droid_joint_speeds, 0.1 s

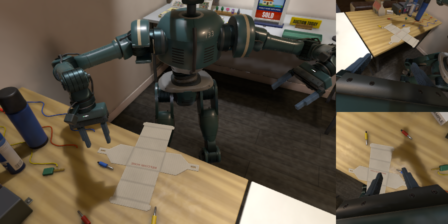R joints 70 68 -53 102 -95 94 25, 479 -357 1019, 24 12 -96, 12 -99 -9, 54. L joints 7 76 12 113 127 -79 129, 384 286 1083, 19 -80 -57, -97 -23 -1, 110. Torso joints 379. Base. Camera 956 -145 1552, -75 3 -67, 6 100 -3

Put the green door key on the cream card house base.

[-0.06, 0.10, -0.05, 0.01, -0.26, 0.01, 0.55, 0.51, -0.01, 0.00, 0.01, 0.01, 0.00, 0.00, 0.01, 0.00, 0.000, 0.000, 0.000, 0.00]
